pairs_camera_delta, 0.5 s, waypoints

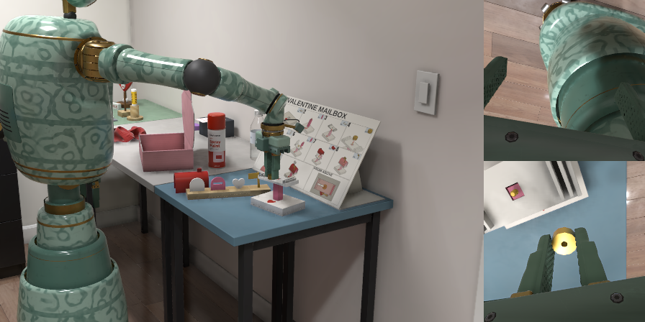R 88 37 1936, 0 96 28, 55 23 -80, 23. L -533 135 2312, -1 96 28, 55 24 -80, 110. Base. Camera 1484, 0 -96 -28

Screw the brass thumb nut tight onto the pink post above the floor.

R: position x=+20 y=-25 z=+46 rotation rx=+0.0 ry=-15.9 rz=-5.2 grip=-23 | L: position x=+0 y=+0 z=+0 | base forward=+0 left=+0 turn_left=+0.0
